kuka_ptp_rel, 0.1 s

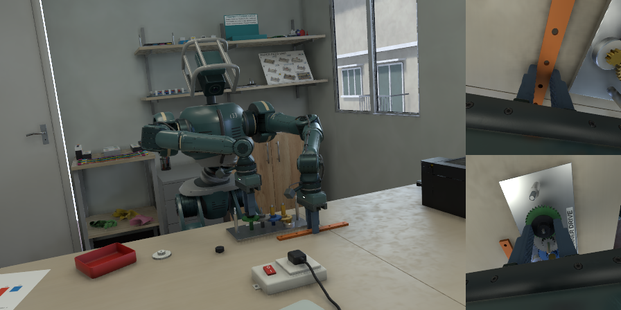R joints 95 15 -102 80 -83 80 -28, 504 -38 828, 0 0 -100, -100 -1 0, 31. L joints 89 12 -110 48 103 -75 -56, 608 130 763, 0 0 -100, -100 0 0, 21. Torso joints 285. Base. Camera 1726 -459 1233, -94 29 -17, 31 94 -10

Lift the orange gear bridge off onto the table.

R: PTP_REL {A1 0.05, A2 -0.02, A3 0.02, A4 -0.02, A5 0.01, A6 0.03, A7 -0.01}
R: GRIP(12.0)
L: PTP_REL {A1 0.12, A2 0.05, A3 -0.17, A4 0.40, A5 -0.28, A6 0.15, A7 0.40}
L: GRIP(35.8)
